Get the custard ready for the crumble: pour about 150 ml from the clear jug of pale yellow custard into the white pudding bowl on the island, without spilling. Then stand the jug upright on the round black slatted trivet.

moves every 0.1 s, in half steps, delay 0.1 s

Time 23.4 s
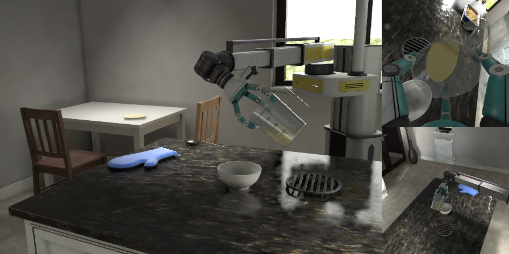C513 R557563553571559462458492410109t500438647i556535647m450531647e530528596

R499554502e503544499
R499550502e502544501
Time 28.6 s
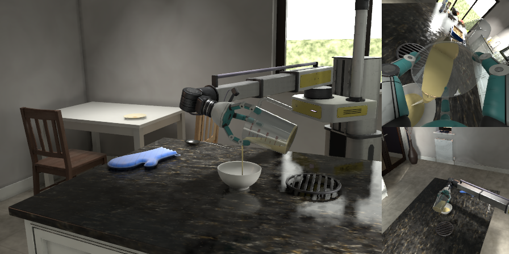C513 R550573558584530455456490411109t500437646i555535647m449529647e516555605

R499488502499500495500
R499488502499500495500
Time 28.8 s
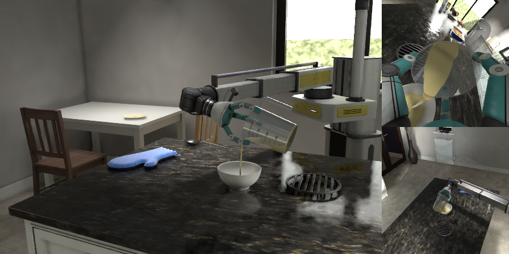C513 R550572558585528455456490411109t500437646i555535647m449529647e516555605

R499490502498500496500
R499490502498500496500
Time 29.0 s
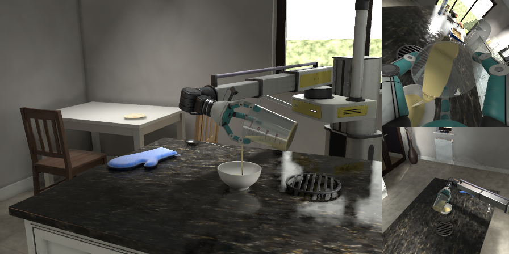C513 R550571558585527455455490411109t500437646i555535647m449529647e516555605

R499490502498500496500
R499490502498500496500
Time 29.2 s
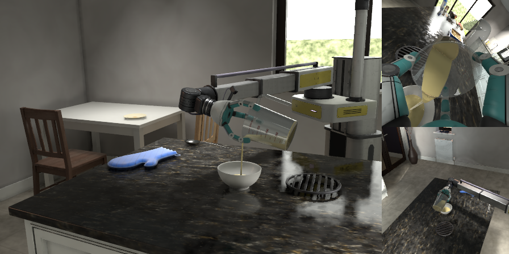C513 R550571558585526454455490411109t500438646i555535647m449529647e516555605

hold
R499496502
